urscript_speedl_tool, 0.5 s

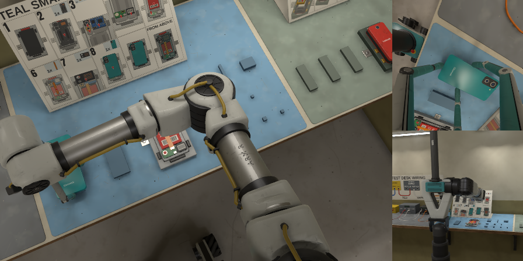R -334 955 233, 0 100 0, -39 0 92, 83, tips 0 -47 199, 42 24 200, -43 24 199. Base. Camera 993, -1 93 36, 100 1 0

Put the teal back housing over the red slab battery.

speedl(in_tool([-0.223, -0.004, -0.004, 0.00, 0.00, -0.02]), a=5)
rq_move(155)
set_thumb([0.000, 0.000, 0.000])
set_index([0.000, 0.000, 0.000])
set_middle([0.000, 0.000, 0.000])
set_base([0.000, 0.000, 0.000])
